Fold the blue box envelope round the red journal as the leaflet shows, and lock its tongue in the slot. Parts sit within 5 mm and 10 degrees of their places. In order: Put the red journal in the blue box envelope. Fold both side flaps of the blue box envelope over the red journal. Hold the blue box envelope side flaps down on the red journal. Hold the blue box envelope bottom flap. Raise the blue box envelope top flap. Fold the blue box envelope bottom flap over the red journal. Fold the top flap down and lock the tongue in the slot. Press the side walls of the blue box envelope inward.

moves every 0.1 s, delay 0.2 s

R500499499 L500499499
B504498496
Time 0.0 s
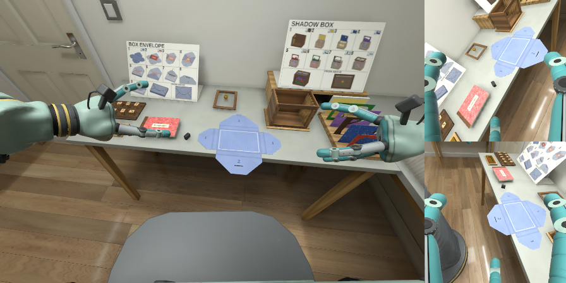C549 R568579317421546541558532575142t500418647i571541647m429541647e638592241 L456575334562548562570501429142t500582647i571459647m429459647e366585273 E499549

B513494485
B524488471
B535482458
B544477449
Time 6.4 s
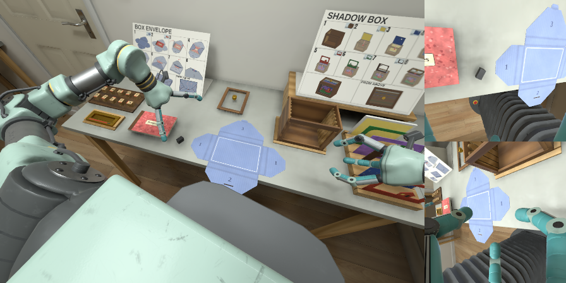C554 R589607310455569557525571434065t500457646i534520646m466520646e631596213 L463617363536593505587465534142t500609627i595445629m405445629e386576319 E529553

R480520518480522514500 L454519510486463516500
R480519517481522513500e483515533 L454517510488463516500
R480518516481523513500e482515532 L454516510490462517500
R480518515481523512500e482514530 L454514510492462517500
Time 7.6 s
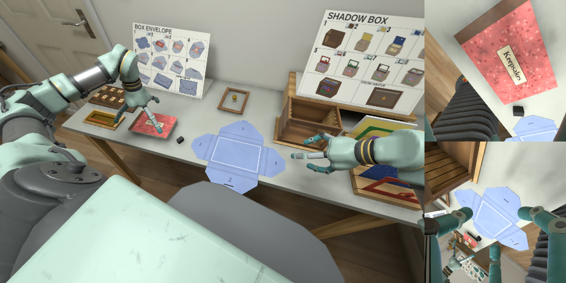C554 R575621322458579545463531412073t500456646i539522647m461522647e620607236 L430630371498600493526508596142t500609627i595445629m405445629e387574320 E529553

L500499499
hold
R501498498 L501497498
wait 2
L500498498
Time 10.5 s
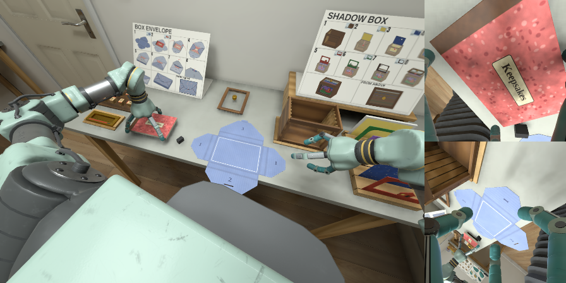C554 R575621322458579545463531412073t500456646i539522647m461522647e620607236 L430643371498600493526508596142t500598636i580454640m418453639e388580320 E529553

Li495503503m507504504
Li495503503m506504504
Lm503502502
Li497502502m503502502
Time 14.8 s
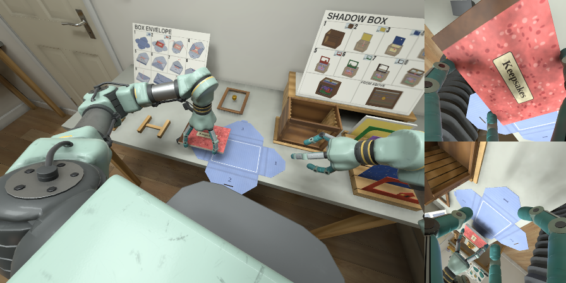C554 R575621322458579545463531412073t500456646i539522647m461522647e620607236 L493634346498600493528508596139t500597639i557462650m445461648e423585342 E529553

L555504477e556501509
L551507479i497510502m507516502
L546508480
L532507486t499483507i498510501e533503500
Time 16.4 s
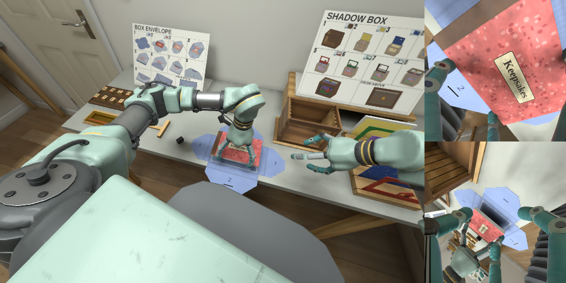C554 R575621322458579545463531412073t500456646i539522647m461522647e619607236 L522638335498600492528508596139t500598638i558464650m445463648e454587347 E529553

L500519498t499482509
L500516498t499481508
L500513499t499481508
Lt499481508i501509500e501503499
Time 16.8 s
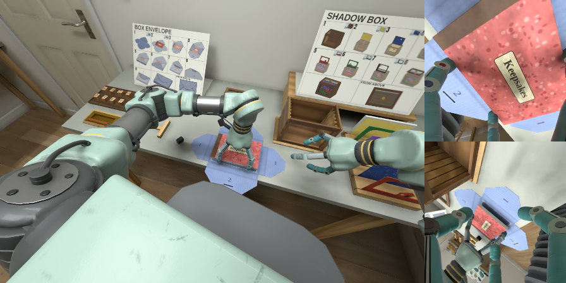C554 R575621322458579545463531412073t500456646i539522647m461522647e619607236 L522644335498600492528508596139t500598638i558464650m445463648e453590346 E529553

L499503499501499500500t499481509i501509501
L499500499t499481509
Lt499481509
Lt499481509
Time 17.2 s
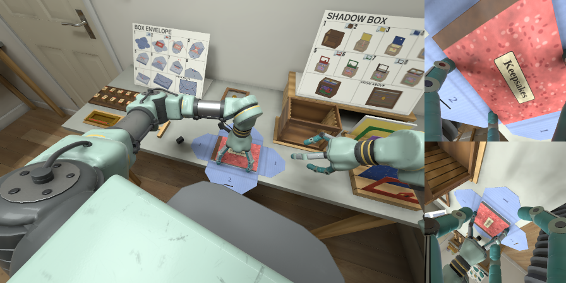C554 R575621322458579545463531412073t500456646i539522647m461522647e619607236 L522647335498600493528508596139t500598637i558464650m445463648e453591345 E529553

Lt498481509
Lt499491505i500504500m503506501
Lt500499500i500499500m500499500
Lt500501500i501499500m499499500
Lt500502499i503499500m497499500
Lt500503499i504499500m496499501
Lt500502498i511496496m486495498
Lt500503496i523489487m477491491
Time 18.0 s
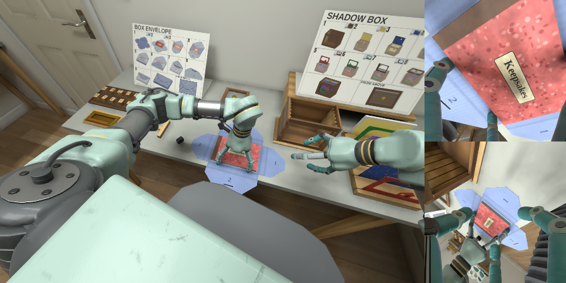C554 R575621322458579545463531412073t500456646i539522647m461522647e619607236 L522647334497600493527507596142t500601636i560462650m443461648e453591345 E529553

Li526487483m477491488
Lt500499500i516492489
Lt500496502i506497495m492497494
Lt500495503
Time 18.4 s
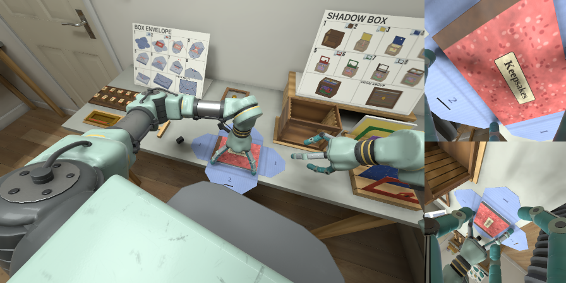C554 R575621322458579545463531412073t500456646i539522647m461522647e619607236 L522647334498600493527507596142t500604632i583452638m420452640e453591345 E529553

hold
L499494499
L499485499
L500476499t500499501
L500470499
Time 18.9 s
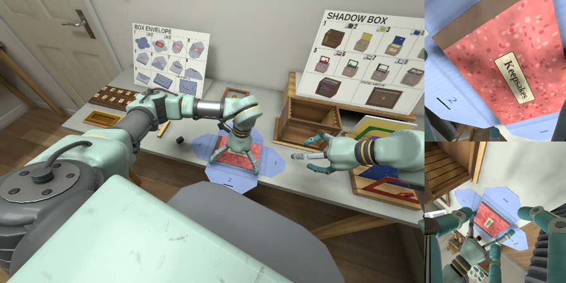C554 R575621322458579545463531412073t500456646i539522647m461522647e619607236 L522647334498600493527507596142t500600635i586451635m415450636e453591345 E529553

L500473499
L499482500
hold
hold
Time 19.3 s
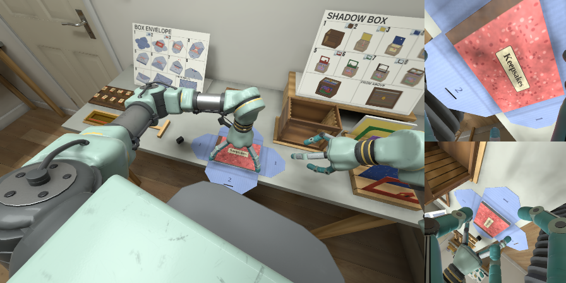C554 R575621322458579545463531412073t500456646i539522647m461522647e619607236 L522639334498600493527507596142t500599636i586451635m415450636e454586347 E529553

hold
hold
R498491503 L484489508503498493500t500491507i493504506m507505506
R496485507 L467481517506497486500t500487509i490505508m510507508
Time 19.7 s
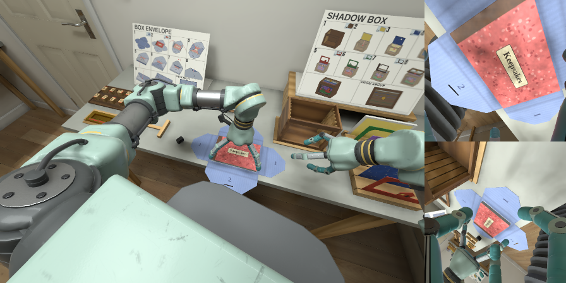C554 R575621322458579545463531412073t500456646i539522647m461522647e619607236 L522637335498600493527507596142t500599636i586451635m415450636e454585348 E529553

R494481510 L452475526508495481500t500486508i490506508m510506508
R492484511 L446476528509494478500t500488505i490506507m510506506
R493492512 L444479530510494477500t500491503i490506505m510506504
R494502512 L444485530510493477500t500495501i490506503m510506502
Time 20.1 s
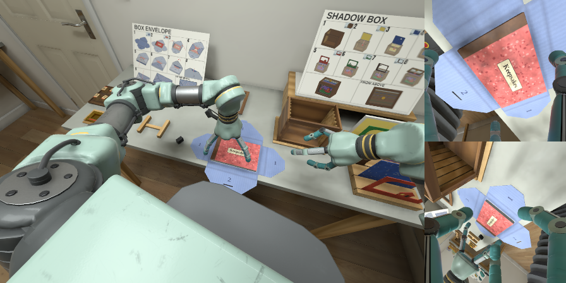C554 R574617324458579545463531412073t500456646i539522647m461522647e619605239 L512632340512599499524498597142t500585645i576456643m424456644e440585347 E529553

R495513512 L444492531510493477500t500497500i491505501m510506501
R495523511 L444499531511493477500t500497500i490506500m511506500
R494533510 L445504530511494477500t500495500i490505500m510506500
R494538509 L447507528511494478500t500490500i490505500m510506500
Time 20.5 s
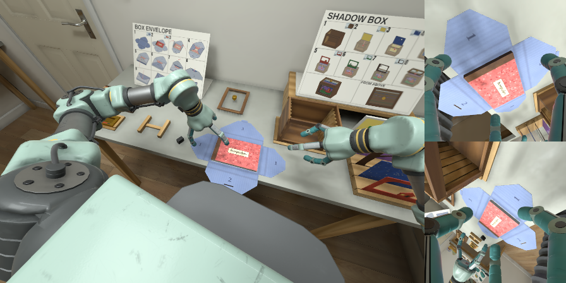C554 R572618329458579545464531412073t500456646i539522647m461522647e618604243 L496628351537592511514482597133t500577647i564463647m437464647e409584336 E529553

R496531507 L461506521508496484500t500490500i490506500m511506500
L478502513505497490500t500491500i491506500m511506500
R500507501500500500500 L492499505t500492500i491506500m511506500
L499499501t500492500i490506500m509505500
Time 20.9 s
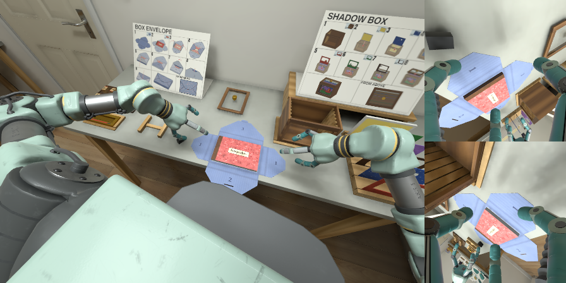C554 R571629332458579545464531412073t500456646i539522647m461522647e615610243 L481630360555581523503471596106t500566647i551470647m450472647e386576319 E529553

Lt500491500i491505500m504502500
Lt500491500i496502500m503502500
Lt500490500i497501500
Lt500491500
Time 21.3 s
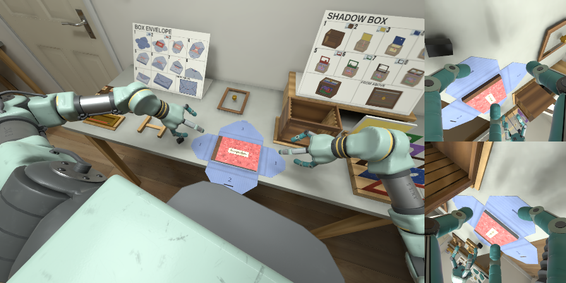C554 R570630332458579545464531412073t500456646i539522647m461522647e614610243 L480630361557579524502470595084t500556647i541477647m459477647e383574317 E529553

Lt500497500i491505499m508505499
Lt500499500i499501500m501500500
Lt500498500m499499500
hold
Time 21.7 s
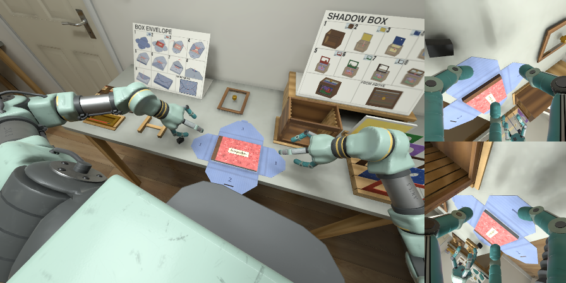C554 R570630332458579545464531412073t500456646i539522647m461522647e614610243 L480630361557579524502470595071t500547647i536479647m464479646e383574317 E529553

Li502499500
hold
L500498498
hold
L501498498
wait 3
R497512500497500497500 L504512498499500504500
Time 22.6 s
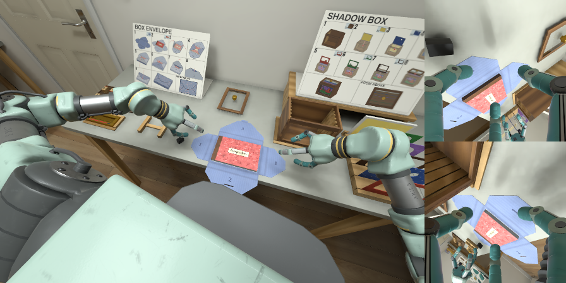C554 R570630332458579545464531412073t500456646i539522647m461522647e614610243 L480630361557579524502470595073t500545647i539478647m461478646e383574317 E529553

R494524502494500495500 L507524497497500508500
R492531502493500494500 L509531497496500509500
R494529502495500495500e489507509 L508528498497500507500
R495519501497500496500e491506506 L506519498
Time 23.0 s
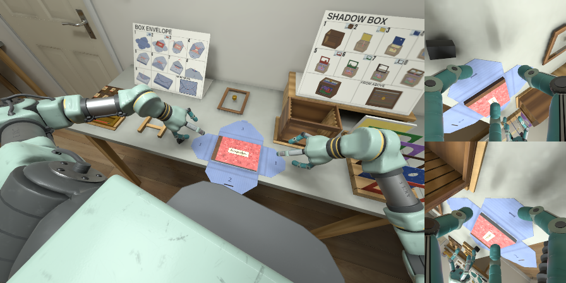C554 R570635333461582542465528411073t500456646i539522647m461522647e613611244 L481635360553582523503471596073t500545647i539478647m461478646e385577318 E529553

R496510500 L505509497
R496502500 L504502497500500501500
R496500500 L504500498
R496499501 L504499499
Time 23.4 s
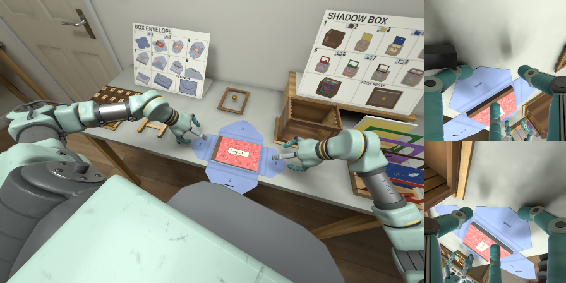C554 R568641333464585539466527410073t500456646i539522646m461522647e610612246 L483641360549585521504474596073t500545647i539478647m461478646e389583320 E529553

R497499501 L505498499
R498496501501500501500 L504495498
R498491500502500502500 L503491497501500498500
R498484499504500504500 L503484496502500496500
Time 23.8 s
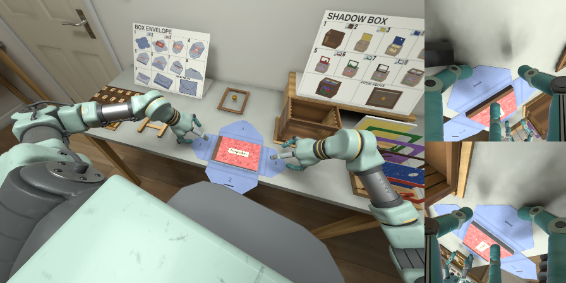C554 R567641334464585538466526410073t500456646i539522646m461522647e610612247 L484641360549585521504474596073t500545647i539478647m461478646e391584321 E529553

R496478498505500505500 L503478496503500493500
R494474499506500506500 L506474495503500492500
R490471500506500506500i497500500 L509471494504500492500i496499499
R486470501506500505500i495500500 L514470493503500493500
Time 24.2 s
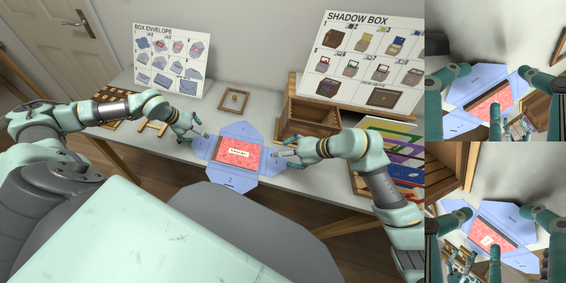C554 R566637334461582542465529411075t500456646i542523647m461522647e610612246 L485637359552582523503472596075t500545647i542478647m461478646e389583320 E529553

R482471503504500505500i493500500 L517471493502500494500i493499499
R479473505503500503500i492500500 L521472492i493498500
R482476505i499500500 L520475493501500498500
R496487500 L505487497i498500501
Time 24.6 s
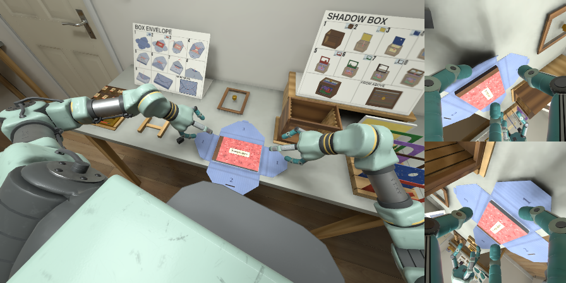C554 R561628335457578546463532412073t500456646i539523647m461522647e610612247 L489628358558578525501469595074t500545647i539477646m461478646e388581320 E529553

R513501494 L487502502e491488495
R527518490 L473518507i501501500
R530530489e504514474 L469529507i502501500
R526538491e498517475 L475537506
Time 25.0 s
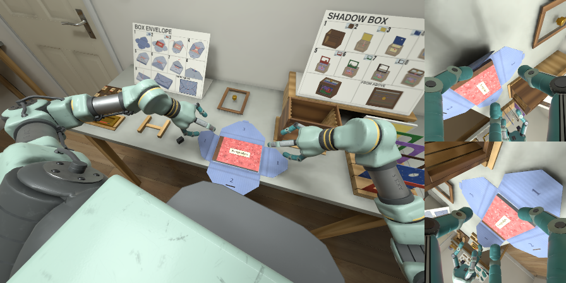C554 R561624335457577547463532413073t500456646i538523647m461522647e610610249 L490625357559577525501468595073t500545647i537477647m461478646e389581321 E529553

R519540493 L481540504
R511530496 L489530502
R506517497500500500500 L495517501
hold
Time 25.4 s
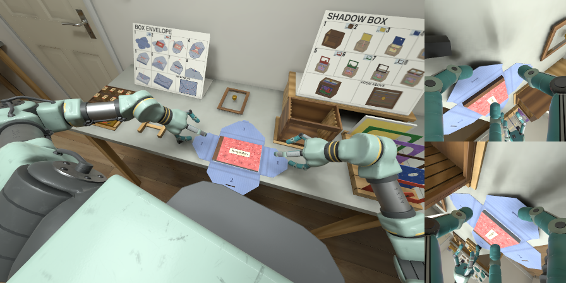C554 R568636333456577547463532413073t500456646i538523647m461522647e610615242 L482636360559577525501468595073t500545647i539478647m461478646e384577317 E529553

hold
L500499498
hold
R501499499 L502499497
R504500498 L506499497
R506500498 L508500496
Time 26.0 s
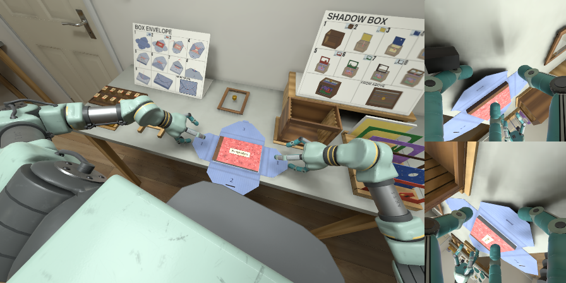C554 R569639333456577547463532413073t500456646i538523647m461522647e610617239 L481640360559577525501468595073t500545647i539478647m461478646e384579316 E529553

R505500498
hold
hold
hold
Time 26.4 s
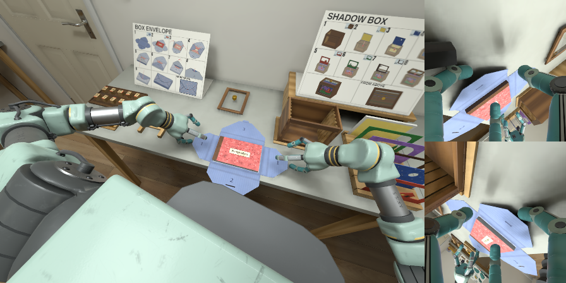C554 R571640332456577547463532413073t500456646i538523647m461522647e610616239 L483640359559577525501468595073t500545647i539478647m461478646e385580316 E529553

R496501501496499496500 L503499498
R493503503492499493500 L505499497
R492503504492500492500 L507499497
R494502502 L507499497
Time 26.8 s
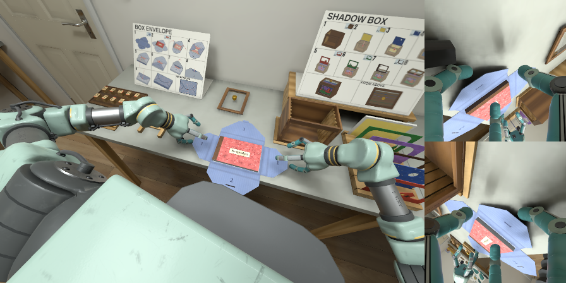C554 R570640333457579545464531412073t500456646i538523647m461522647e610616239 L484640359559577525501468595073t500545647i539478647m461478646e385581317 E529553

R496499501497500497500 L508498497
R496496500i501500500 L509498496
R497491500500500500500 L511498495
R496487499502500501500 L513497495
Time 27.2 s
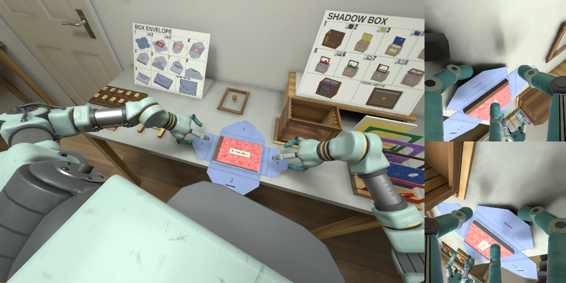C554 R568641333462584540466527410073t500456646i538523647m461522647e610613245 L486640359559577525501468595073t500545647i539478647m461478646e387583317 E529553

R496482499504500503500 L515496494
R495478499505500505500 L516494494
R492476500506500506500 L514489494
R489477500506500506500 L511484495
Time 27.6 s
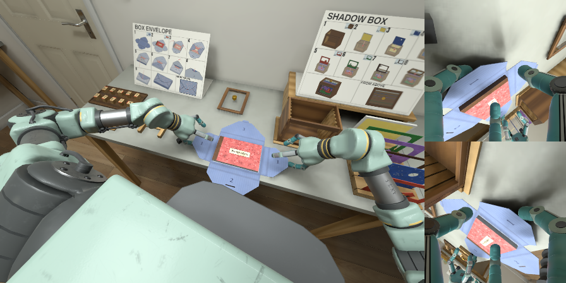C554 R567637334461582541466529411074t500456646i539523647m461522647e611612246 L490639357559577525501468595073t500545647i539478647m461478646e389586318 E529553

R491483500505500505500 L507485497
hold
R498495499
hold
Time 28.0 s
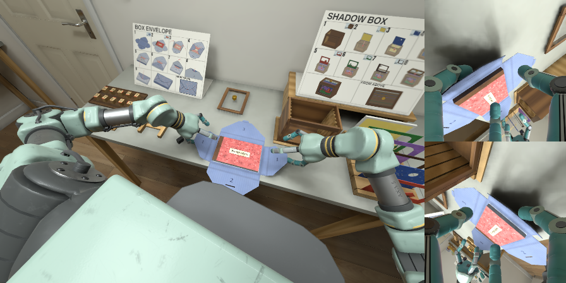C554 R564631334456577546464532412074t500456646i539523647m461522647e610613245 L493636356559577525501468595073t500545647i539478647m461478646e391587320 E529553

hold
hold
R489504502 L506495497
R477507506 L512491495
R468503509 L520485493
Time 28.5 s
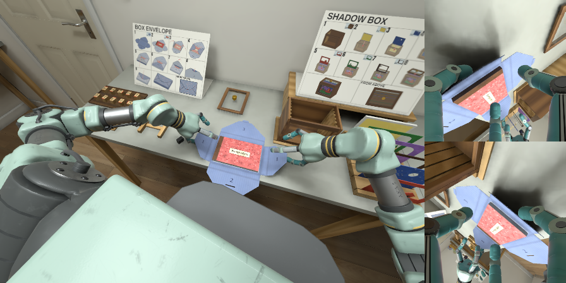C554 R564630334456577547463532413074t500456646i539523647m461522647e610613245 L494635356559577525501468595074t500545647i539477647m461478646e392587320 E529553

R465494510e480504523 L526482491
R464488510e483499525 L532482489
R462488510e487493526 L537485488
R461493510i499500500 L540491487
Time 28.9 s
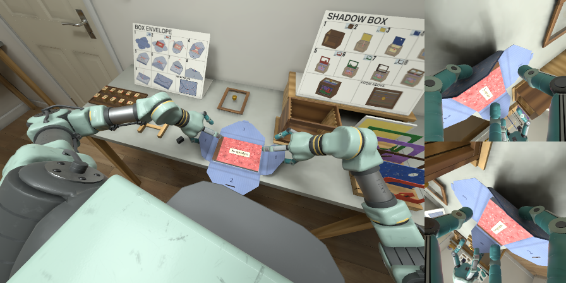C554 R555631337456577547463532413074t500456646i539523647m461522647e606615249 L499632355559577525501468595074t500545647i539478647m461478646e396590323 E529553

R465497509e489492522 L536496488500501500500i499500500
R487495502e502489511 L514495493500507500500
R514490494 L488491500500514500500
R538489487 L463489507500515500500
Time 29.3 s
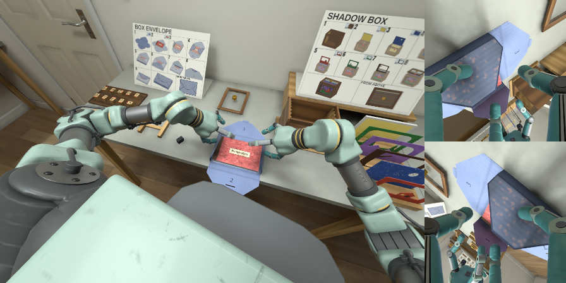C554 R543629340456577547463532413074t500456646i539523647m461522647e601613257 L510629351559577525501468595074t500545647i539478647m461478646e407595329 E529553

R550490483501500498500 L451490511500512501500
R547489483502500491500 L454490512498507508500
R537488484504501483500 L464489512496504516500
R521485489505502475500 L480487509494503524500
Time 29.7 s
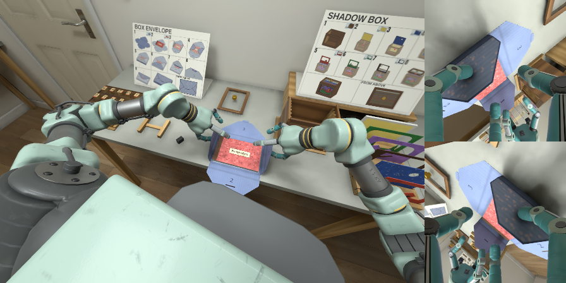C554 R550626338456577547463532413073t500456646i539523647m461522647e608609254 L503627352561577517515468594073t500545647i539478647m461478646e399588326 E529553

R507484493505503471500e515457521 L494486505493503529500
R496484497505503471500e509446534 L505485501494504530500
R489484500504504472500e506430543 L512486498496504529500
R488487500503504477500e501425543 L513488496497504525500
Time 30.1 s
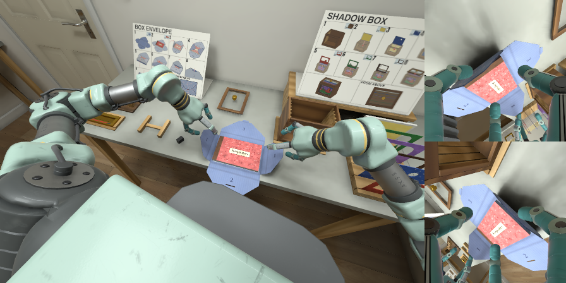C554 R560623335475582551471544415073t500456646i539523647m461522647e615600253 L494624356544589510525478594073t500545647i539478647m461478646e401581331 E529553

R493491500502503484500e499442531 L509491496
hold
hold
R499498498
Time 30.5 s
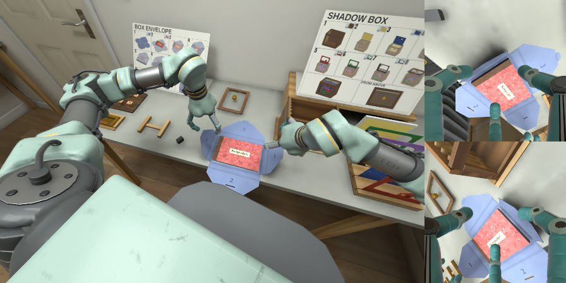C554 R557619335500583555481554418073t500456646i539523647m461522647e616578266 L496621355518598504533490594073t500545647i539478647m461478646e417576342 E529553

L501498499
R500499499 L501499499
R499505499500499503500e502505496 L503505499500500499500
R498512499501499506500e504508492 L505512498500499497500
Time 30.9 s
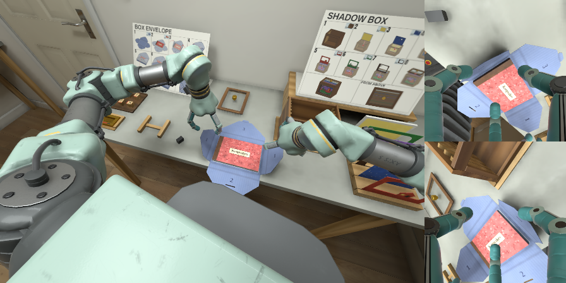C554 R557618335503583555482555418073t500456646i539523647m461522647e616575267 L496620355516599504534491594073t500545647i539478647m461478646e419575343 E529553

R496515499501499506500e503509493 L506515497
R494513500 L507512497
R493509500500500500500 L507509496501500501500
R492506501500500498500 L508506497501501503500
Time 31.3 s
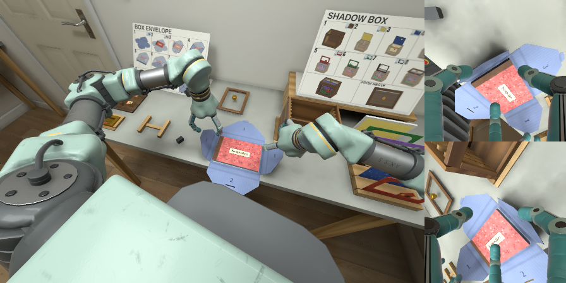C554 R556622335499583556480554418073t500456646i539523647m461522647e617577266 L498623355518598504533490594073t500545647i539478647m461478646e419577342 E529553

R490504502500501494500e489485518 L509505496501502506500
R488503503500502491500e482469528 L512504495500503509500
R485503504499503487500e473454538 L515504494500503512500
R484503505499504485500e463451542 L516504494501504514500
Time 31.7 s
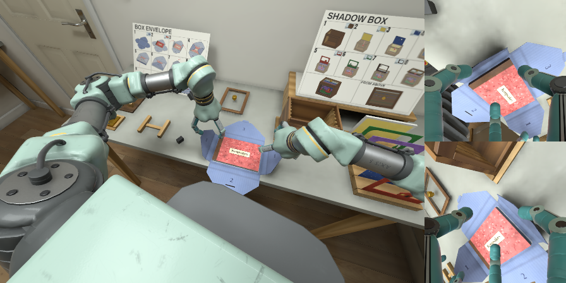C554 R554624336500583556481555418074t500456646i540522646m461522647e615577268 L500626354515599504534491594074t500545647i540478647m461478646e422579344 E529553

R483503505499505483500e452453544 L517504493501504516500
R483503505500505482500e447461541 L517504492501505517500
R482503505500505485500e448470534 L518504492501504514500i498500500
R482503505500503489500i498501500e455478526 L518504493501503510500
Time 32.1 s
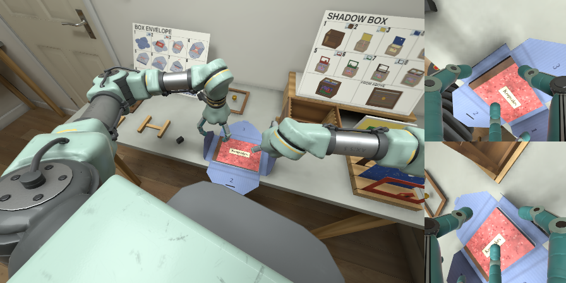C554 R549626337515583554487556418074t500456646i540522646m461522647e605562281 L504628352501600504539496592074t500545647i540477647m461478646e434576348 E529553

R486502504500502494500e470488516 L514502494
Re484494508
hold
hold
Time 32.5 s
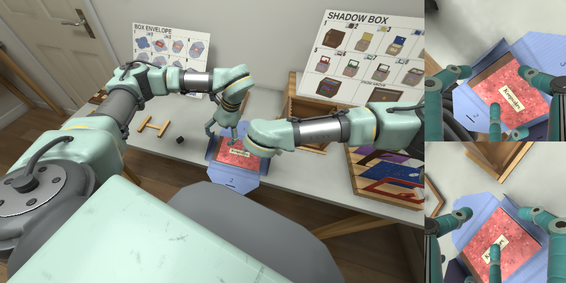C554 R544627339529579553492558419073t500456646i539523646m461522647e589552291 L509629350488599505542500591073t500545647i539477647m461478646e446573350 E529553

hold
Ri500500501
hold
hold
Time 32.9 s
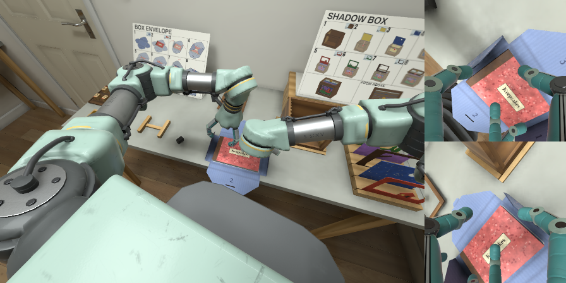C554 R543627340530579553492558419073t500456646i538523646m461522647e588552291 L510630350487599505543500590073t500545647i538478646m461478646e447573350 E529553

hold
Li500499500
R500499498499498502500 L500499500500498499500
R499498496497492508500e519500490 L502498503501490497500i501499500
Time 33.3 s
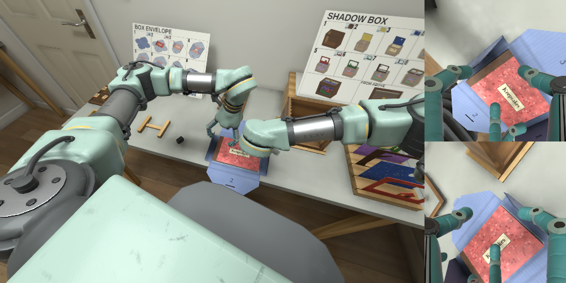C554 R543627340530579553492558419073t500456646i539523647m461522647e588552291 L510630350488599505543500590073t500545647i538478646m461478646e447573350 E529553

R497497494494485515500i500500499e535502479 L503498506502482494500e494502499
R495495493492480520500 L504497508503476492500e491502499
R494494492490478523500 L505497509504474490500e490505498
R493495492490477524500i501501500 L506497510504473490500e491510497
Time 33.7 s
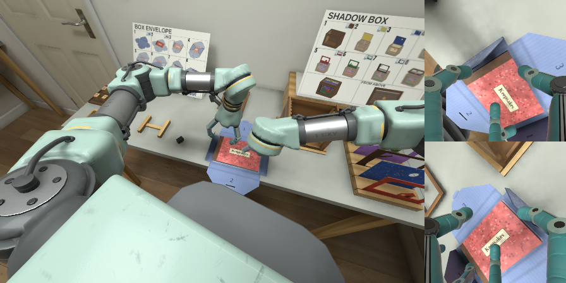C554 R542627339517584552495553416073t500456646i538522647m461522647e592552289 L511630351490599505532498595074t500545647i539477646m461478646e447574350 E529553

R492495493490477524500 L506499510504473490500i500501500e493510497
R491496493491477524500e532530472 L508500510504473490500e496509497
R489497493491478524500e523531477 L509501509504473491500e498507498
R488500493491478524500 L511502508504473491500e500507498
